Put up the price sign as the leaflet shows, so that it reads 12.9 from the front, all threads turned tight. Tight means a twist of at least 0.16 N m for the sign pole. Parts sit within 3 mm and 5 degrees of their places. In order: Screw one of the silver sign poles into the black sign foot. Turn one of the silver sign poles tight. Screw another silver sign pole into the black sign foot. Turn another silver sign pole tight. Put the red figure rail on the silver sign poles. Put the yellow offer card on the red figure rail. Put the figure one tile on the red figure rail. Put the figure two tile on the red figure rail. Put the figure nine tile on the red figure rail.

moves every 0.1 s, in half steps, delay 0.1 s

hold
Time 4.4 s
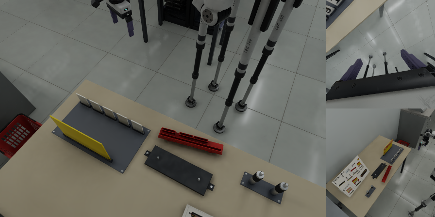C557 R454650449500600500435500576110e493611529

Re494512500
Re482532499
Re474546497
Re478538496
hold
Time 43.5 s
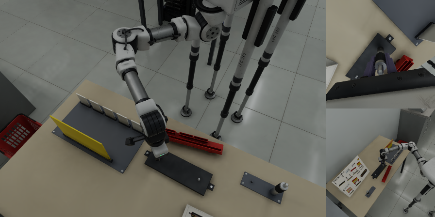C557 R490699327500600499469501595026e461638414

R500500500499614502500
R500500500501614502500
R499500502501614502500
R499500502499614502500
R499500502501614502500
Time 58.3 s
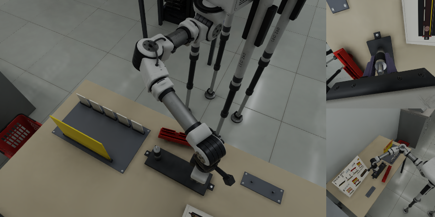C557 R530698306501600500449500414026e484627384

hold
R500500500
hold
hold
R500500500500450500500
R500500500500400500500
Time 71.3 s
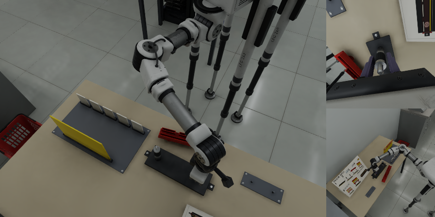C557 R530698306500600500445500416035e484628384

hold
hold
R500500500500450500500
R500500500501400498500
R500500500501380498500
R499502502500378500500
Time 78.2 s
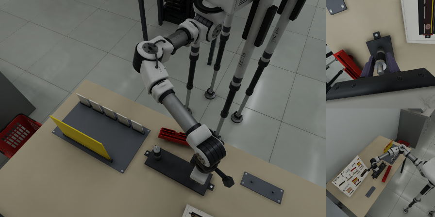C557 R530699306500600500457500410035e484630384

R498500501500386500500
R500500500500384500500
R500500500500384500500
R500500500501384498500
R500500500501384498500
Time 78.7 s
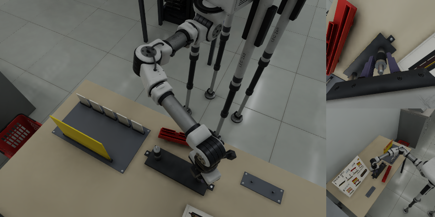C557 R530699306500600500558501419035e483633384

R500500500500384500500
R500500500500386500500
R500500500500386500500
R500500500501384498500
R500500500501384498500
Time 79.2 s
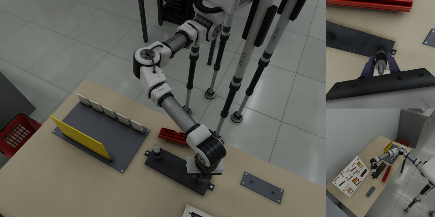C557 R530699306499600500599501511035e483636384

R501500498500384500500
R500502500500384500500
R502500501501384498500
R500500500501386498500
R500500500500386500500
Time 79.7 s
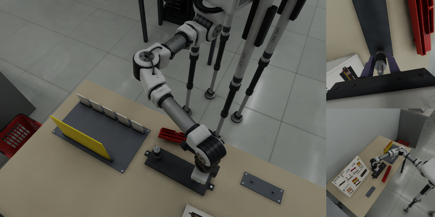C557 R530699306500600500537500593035e482638384

R500500500500384500500
R500500500500384500500
R500500500501384498500
R500500500501390498465
R500500500500418500500
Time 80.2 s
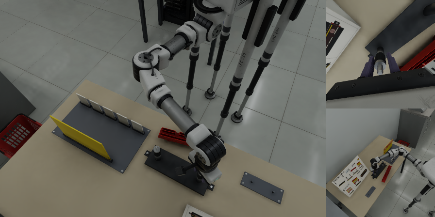C557 R530699306500600499436501577035e482640384

R500500500500448500500
R500500500500474500500
hold
hold
hold
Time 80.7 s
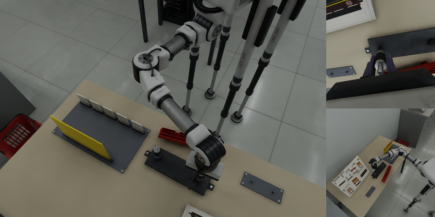C557 R530699306501600499409501542026e482641384

hold
R498500499501546502500
R498500499501592502500
R498500499499610502500e500500500
R498500499499610502500
R498500499499610502500
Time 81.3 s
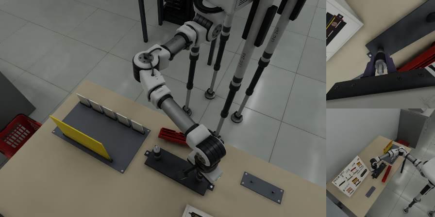C557 R530699306500600499443501582026e482640384

R498500501499610502500
R498500501501612502500
R498500501501612502500
R498500501501610502500
R498500501501610502500
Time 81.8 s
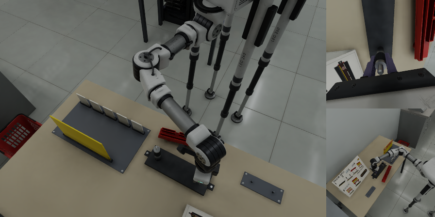C557 R530699306500600499541500591026e482639384

R498500501501612502500
R498500501501612502500
R498500501501610502500
R499500502501606502500
R499500502501588502500
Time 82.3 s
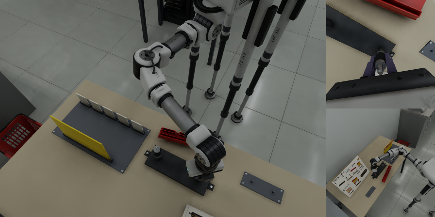C557 R530699306500600500599500513026e482636384

R498500501501566502500
R498500501501556502500
R499500502501554502500
R499500502501554502500
R499500502501554502500
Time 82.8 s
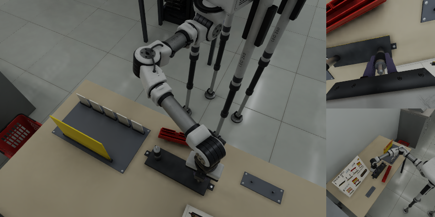C557 R530699306501600500587500451026e483635384

R499500502501554502500
R499500502501552502500
R500500500500496500500
hold
hold
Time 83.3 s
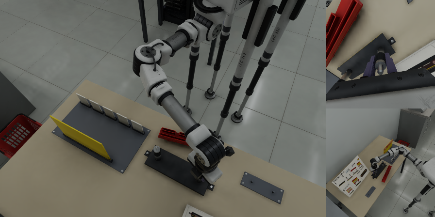C557 R530699306501600500566500425026e483633384

hold
hold
R500500500500512500500
R500500500500522500500
R500500500500518500500
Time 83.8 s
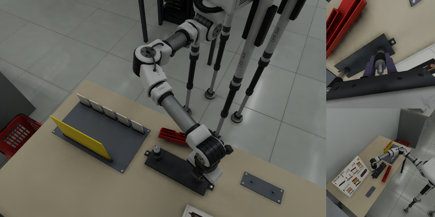C557 R530699306501600500566500425026e483633384

hold
R500500500500504500500
hold
R500500500500502500524
hold
hold
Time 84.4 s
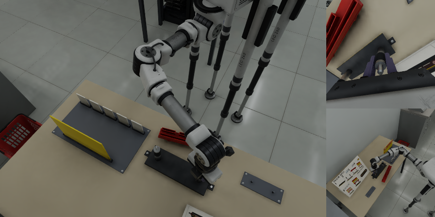C557 R530699306501600500562500421026e483633384

hold
hold
hold
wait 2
R500480500500500500508
R499460502500498500500
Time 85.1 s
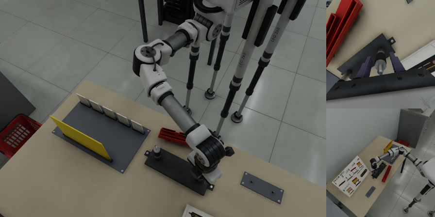C557 R530699306501600500561500421050e483633384

R504442509500488500500
R507438519500472500500
R516454533500450500500
R521478547500430500500
R521498553500420500500
